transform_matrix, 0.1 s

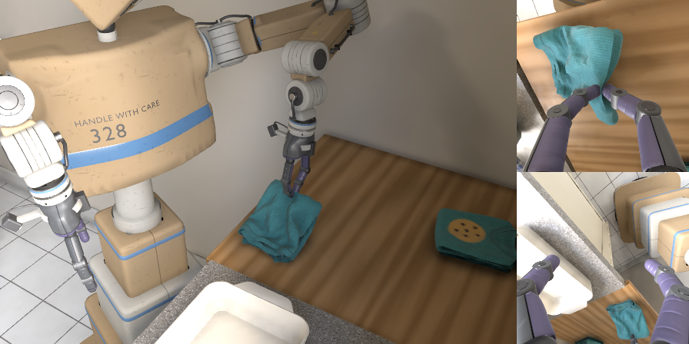R 330 -217 1085, 4 13 -99, -96 28 0, 106, tips 0 -62 146, 0 61 146. L 315 263 1004, 4 -12 -99, -25 96 -13, 0, tips 0 7 147, 0 -9 148. Base. Camera 1015 -357 1720, -65 48 -58, 60 80 0
right matrix: -0.279 -0.959 0.041 0.330 -0.950 0.282 0.133 -0.217 -0.139 -0.001 -0.990 1.085; gripper: 0.106; thumb: 0.000 -0.062 0.146; index: 0.000 0.061 0.146
left matrix: -0.967 -0.250 0.039 0.315 -0.253 0.959 -0.124 0.263 -0.007 -0.130 -0.991 1.004; gripper: 0.000; thumb: 0.000 0.007 0.147; index: 0.000 -0.009 0.148
base: 0.000 0.000 0.000

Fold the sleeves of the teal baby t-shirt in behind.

right index: 0.000 0.061 0.147
left matrix: -0.968 -0.252 0.016 0.318 -0.253 0.965 -0.065 0.250 0.001 -0.067 -0.998 1.019; thumb: 0.000 -0.029 0.122; index: 0.000 0.041 0.107
